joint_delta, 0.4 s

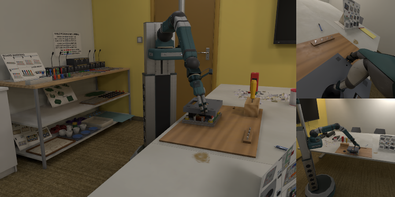R joints 3 71 68 7 28, 765 -10 93, 2 28 -96, 90 -43 -11, 77, tips 15 2 125, 23 95 125, 6 92 125. Torso joints 737. Base. Camera 1866 -551 416, -95 22 -22, 23 97 -1

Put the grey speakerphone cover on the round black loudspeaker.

R504542462493498485t503533497i498482500m500483498 B500500500
